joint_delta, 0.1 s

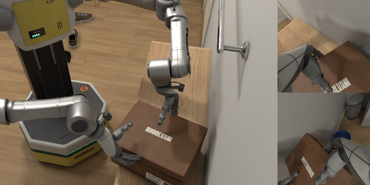R joints 72 38 -69 90 67 -48 125, 757 45 192, -4 87 -49, 74 -30 -60, 104, tips 9 -10 133, 25 111 135, 6 112 135, -11 113 131. L joints 82 51 -78 71 -98 86 -23, 732 223 172, 39 -37 -85, 33 -80 50, 104, tips 9 10 133, 25 -110 135, 6 -111 135, -12 -113 131. Torso joints 580. Camera 1245 -277 1126, -54 38 -75, 56 83 2

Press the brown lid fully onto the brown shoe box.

R501492504485524510473487t500500500i500487503m501498501r500500500 L500490504486503493493486t500500500i499507502m500511501r500500500
